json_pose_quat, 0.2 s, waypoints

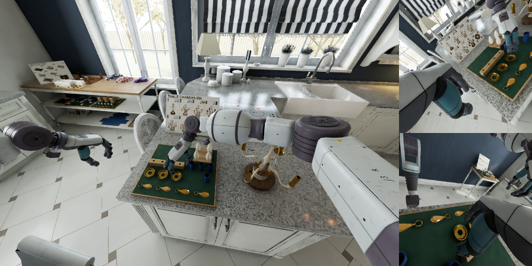R 531 215 101, 0 -1 -100, -71 70 0, 69, tips 22 13 153, 30 102 155, 6 103 154. L 427 560 202, -1 1 -100, -96 26 1, 34, tips 21 -31 153, 30 -85 155, 6 -85 155. Base. Head 13 40. Camera 129 19 696, 75 17 -64, 22 -98 0
{"right": {"position": [0.531, 0.215, 0.101], "rotation": [0.002, 0.387, -0.922, 0.003], "gripper": 0.069, "thumb": [0.022, 0.013, 0.153], "index": [0.030, 0.102, 0.155], "middle": [0.006, 0.103, 0.154]}, "left": {"position": [0.427, 0.560, 0.202], "rotation": [0.001, 0.607, -0.795, -0.004], "gripper": 0.034, "thumb": [0.021, -0.031, 0.153], "index": [0.030, -0.085, 0.155], "middle": [0.006, -0.085, 0.155]}, "base": [0.000, 0.000, 0.000], "head": [0.219, 0.690]}

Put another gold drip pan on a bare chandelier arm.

{"right": {"position": [0.520, 0.235, 0.074], "rotation": [-0.001, 0.412, -0.911, 0.000], "thumb": [0.021, 0.013, 0.153], "index": [0.029, 0.103, 0.155]}, "left": {"position": [0.427, 0.559, 0.202], "rotation": [0.000, 0.607, -0.795, -0.003], "thumb": [0.021, -0.031, 0.154], "index": [0.030, -0.084, 0.155], "middle": [0.006, -0.086, 0.155]}, "head": [0.217, 0.690]}
